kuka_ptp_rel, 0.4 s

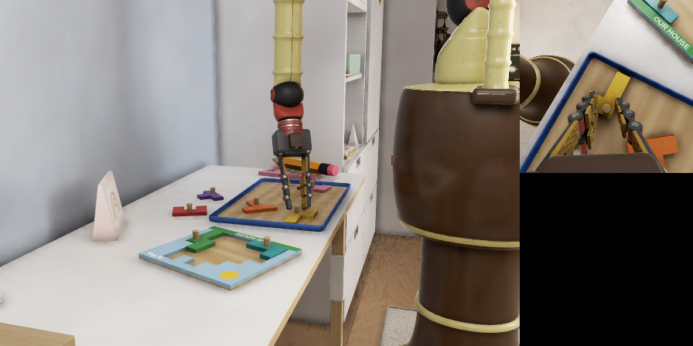R joints -9 48 18 112 -119 -24 1, 407 156 47, -23 32 -92, 80 61 1, 30. Torso joints 247. Camera -53 1347 400, 42 -88 -22, -91 -42 -1

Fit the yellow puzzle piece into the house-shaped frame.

PTP_REL {A1 0.01, A2 0.28, A3 0.08, A4 -0.28, A5 0.14, A6 0.03, A7 -0.17}
